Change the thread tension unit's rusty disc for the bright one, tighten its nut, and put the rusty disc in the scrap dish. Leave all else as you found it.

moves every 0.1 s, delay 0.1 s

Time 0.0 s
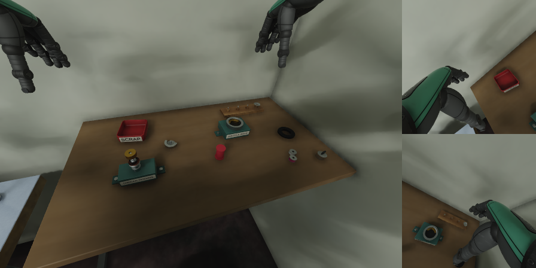C543 R546527353500600500485500599096t515488623i521606624m504606625r487607622l472604602e605527285 L428531322501600500516500401096t515512623i521394624m504394625r487393622l472396602e384527244

hold
B498500506
B491501521
B483501539
B478501553
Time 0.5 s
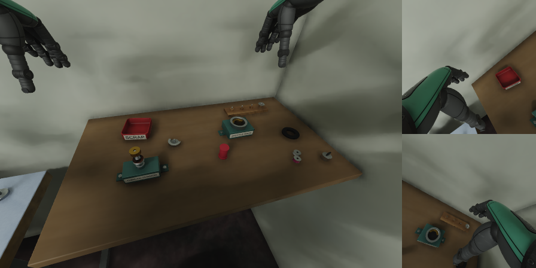C543 R546528353500600499485501599096t515488623i521606624m504606625r487607622l472604602e606526283 L428531322500600500516499401096t515512623i521394624m504394625r487393622l472396602e384527246

B476501557
L500499498 B478502551
B484501537
B493500518
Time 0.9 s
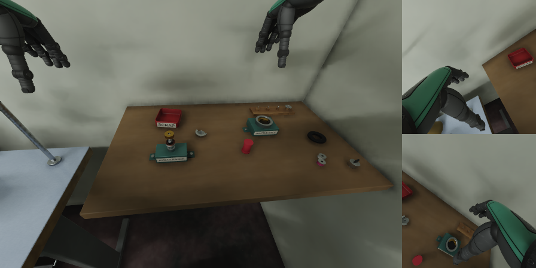C543 R546527353501600500485500599096t515488623i521606624m504606625r487607622l472604602e606527286 L428531323501600501516500401096t515512623i521394624m504394625r487393622l472396602e384527247

R502502503
hold
hold
hold
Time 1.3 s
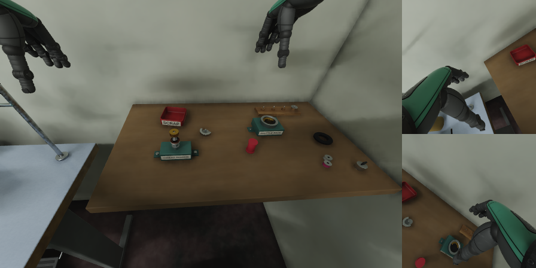C543 R546528353500600500485500599096t515488623i521606624m504606625r487607622l472604602e605527285 L428531322501600500516500401096t515512623i521394624m504394625r487393622l472396602e383527243

hold
hold
hold
hold
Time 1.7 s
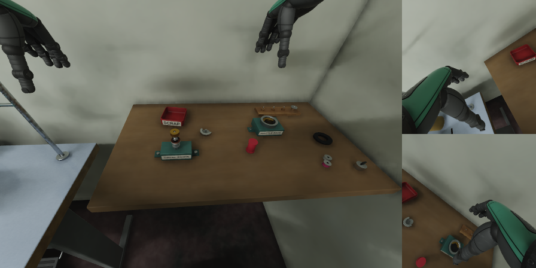C543 R546527353500600500485500599096t515488623i521606624m504606625r487607622l472604602e605527286 L428531322501600500516500401096t515512623i521394624m504394625r487393622l472396602e384527244

hold
hold
hold
Li501500500r500507501l500501501
Li502500500m501500500r500533498l502518507
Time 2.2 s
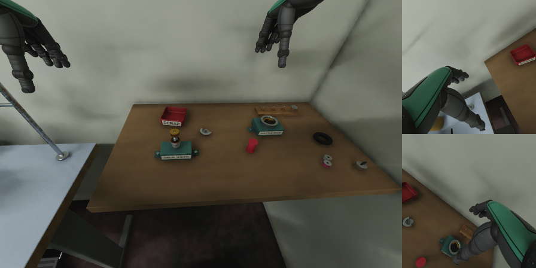C543 R546527353500600500485500599096t515488623i521606624m504606625r487607622l472604602e605527285 L428531322501600500516500401096t515512623i521394624m504394625r487393622l472396602e384527244

Li502500500m502500500r501561474l505549500
Lr502555453l507563474
Lr500531450l504544454
Li501500500r501508469l501516460
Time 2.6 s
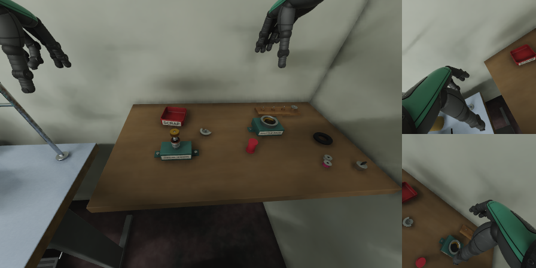C543 R546527353500600500485500599096t515488623i521606624m504606625r487607622l472604602e605527285 L428531322501600500516500401096t515512623i523394624m506394625r489452598l477445602e384527244

Lr501502491l500501481
Lr501500498l501500494
Rm500499500 Lr500500498l501500496
Ri498500500m500488501r500494501l500499500 Ll501500498
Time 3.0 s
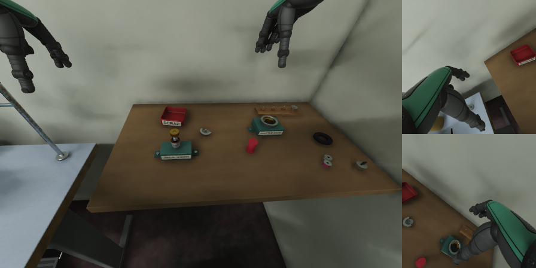C543 R546527353500600500485500599096t515488623i521606624m504606625r487607622l472604602e605527285 L428531322501600500516500401096t515512623i524395624m506394625r490460569l478461563e383527244

Ri496500500m500457488r500467498l502482507 Lr500500498l500500498
Ri495500500m501442464r502438474l505451500
Rm502455454r502444453l507437475
Ri498500500m502479465r503468451l505455455
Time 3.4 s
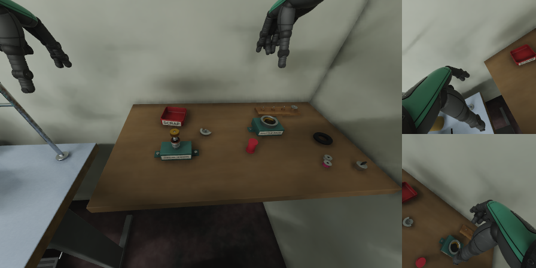C543 R546527353500600500485500599082t515488623i517606624m504564613r487571618l474584609e605527285 L428531322501600500516500401096t515512623i524395624m506394625r490460566l479461560e383527244

Rl503483458
Rm501498493r500499490l500499479
Rm500500495l501500496
Rt500505501i500495501r500501496l501501497 L502500500500502500500t500495501i500508501m500505500
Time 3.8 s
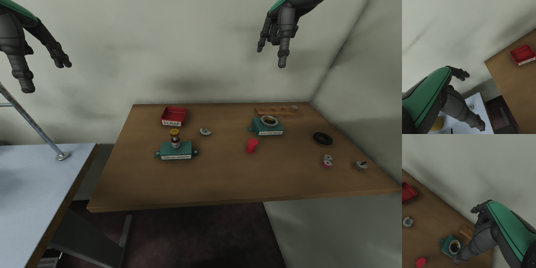C543 R546527353500600500485500599071t515488623i516605624m506543579r490539570l478538564e605527285 L428531322501600500516500401096t515512623i524395624m506394625r490460566l478461559e383527244

Rt500510501i500490501 L506502500500507500500t500490501i500514501m500511500
Rt500512501i500489501l500501498 L512505500500515500500t500489501i500514501m500512500
Rt500513500i500487500 L520509500500525500500t500487500i500511500m500512500
Rt500513500i500487500 L527511500500533500500t500488500i500511500m500512500
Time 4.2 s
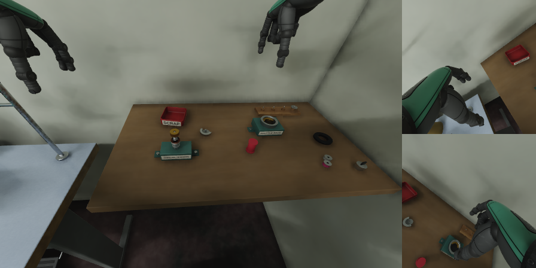C543 R546527353500600500485500599061t515495624i516597625m506544574r490540567l479539560e605527285 L430532323501600500509500400087t515505624i524406626m506401625r490460566l478461559e383528244

Rt500513500i500487500 L531513500500538500500t500487500i500511500m500512500
Rt500514500i500487500 L533514501500540500500t500487500i500511500m500512500
Rt500512500i500488500 L533515501500541500500t500488500i500512500m500512500
Rt500510500i500488500 L534516501500542500500t500490500i500505500m500512500e512509520
